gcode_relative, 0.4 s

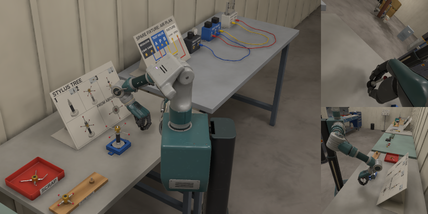R 227 -581 49, -2 0 -100, -92 39 2, 17, tips 15 31 124, 24 63 125, 6 63 125, -9 41 57, -22 41 51. Base. Camera 73 1217 1314, 3 -84 -54, -100 -4 1

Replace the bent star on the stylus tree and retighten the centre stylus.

G91 G1 X19.1 Y20.5 Z93.8 A0.1 B-0.2 C19.6 S1.7
M100 (thumb) 0.3 2.2 -1.1
M100 (index) -0.3 -1.4 -0.6
M100 (middle) 0.2 -1.0 0.1
M100 (ring) -0.9 1.8 -1.4
